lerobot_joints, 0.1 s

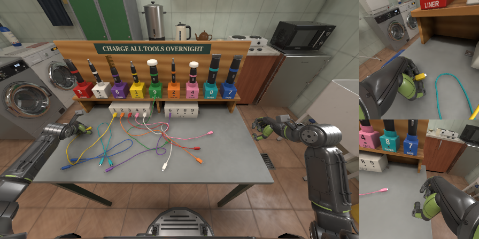R joints 4 36 20 121 50 -84 32, 447 -338 114, 17 42 -89, 96 -28 5, 17, tips 17 25 107, 17 69 107, 6 44 74, -10 40 66, -21 39 60. L joints 20 55 -15 76 35 -49 66, 554 541 -3, 35 -22 -91, -60 -80 -3, 11, tips 18 -28 106, 18 -65 108, 6 -43 75, -10 -40 66, -21 -39 60. Torso joints 387. Base. Head 0 46. Camera 101 0 557, 70 0 -72, 0 -100 0
{"right_j1.pos": 4.4, "right_j2.pos": 36.4, "right_j3.pos": 19.9, "right_j4.pos": 121.3, "right_j5.pos": 50.2, "right_j6.pos": -83.6, "right_j7.pos": 32.1, "right_grip.pos": 17, "right_thumb_x.pos": 17.3, "right_thumb_y.pos": 24.7, "right_thumb_z.pos": 106.7, "right_index_x.pos": 17.0, "right_index_y.pos": 69.3, "right_index_z.pos": 107.4, "right_middle_x.pos": 6.4, "right_middle_y.pos": 43.7, "right_middle_z.pos": 74.5, "right_ring_x.pos": -9.9, "right_ring_y.pos": 39.9, "right_ring_z.pos": 66.0, "right_little_x.pos": -21.1, "right_little_y.pos": 39.5, "right_little_z.pos": 59.8, "left_j1.pos": 20.0, "left_j2.pos": 55.3, "left_j3.pos": -15.3, "left_j4.pos": 76.2, "left_j5.pos": 35.3, "left_j6.pos": -49.3, "left_j7.pos": 66.4, "left_grip.pos": 12, "left_thumb_x.pos": 17.8, "left_thumb_y.pos": -27.8, "left_thumb_z.pos": 105.9, "left_index_x.pos": 17.9, "left_index_y.pos": -65.1, "left_index_z.pos": 108.1, "left_middle_x.pos": 6.4, "left_middle_y.pos": -43.2, "left_middle_z.pos": 74.6, "left_ring_x.pos": -9.8, "left_ring_y.pos": -40.3, "left_ring_z.pos": 66.1, "left_little_x.pos": -21.2, "left_little_y.pos": -39.4, "left_little_z.pos": 59.7, "t1.pos": 387.2, "forward.pos": 0.0, "left.pos": 0.0, "turn_left.pos": 0.0, "pan.pos": 0.0, "tilt.pos": 45.9}

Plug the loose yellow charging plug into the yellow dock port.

{"right_j1.pos": 4.4, "right_j2.pos": 36.4, "right_j3.pos": 19.9, "right_j4.pos": 121.3, "right_j5.pos": 50.2, "right_j6.pos": -83.6, "right_j7.pos": 32.2, "right_grip.pos": 18, "right_thumb_x.pos": 17.4, "right_thumb_y.pos": 24.8, "right_thumb_z.pos": 106.7, "right_index_x.pos": 16.9, "right_index_y.pos": 69.3, "right_index_z.pos": 107.4, "right_middle_x.pos": 6.4, "right_middle_y.pos": 43.8, "right_middle_z.pos": 73.9, "right_ring_x.pos": -9.9, "right_ring_y.pos": 39.9, "right_ring_z.pos": 65.5, "right_little_x.pos": -21.6, "right_little_y.pos": 39.5, "right_little_z.pos": 59.0, "left_j1.pos": 20.0, "left_j2.pos": 55.2, "left_j3.pos": -15.4, "left_j4.pos": 76.1, "left_j5.pos": 35.0, "left_j6.pos": -49.1, "left_j7.pos": 66.5, "left_grip.pos": 7, "left_thumb_x.pos": 17.6, "left_thumb_y.pos": -30.5, "left_thumb_z.pos": 106.6, "left_index_x.pos": 17.9, "left_index_y.pos": -60.3, "left_index_z.pos": 108.1, "left_middle_x.pos": 6.4, "left_middle_y.pos": -43.2, "left_middle_z.pos": 74.7, "left_ring_x.pos": -9.7, "left_ring_y.pos": -40.4, "left_ring_z.pos": 66.6, "left_little_x.pos": -20.5, "left_little_y.pos": -39.4, "left_little_z.pos": 59.3, "t1.pos": 387.2, "forward.pos": 0.0, "left.pos": 0.0, "turn_left.pos": 0.0, "pan.pos": -0.1, "tilt.pos": 45.8}
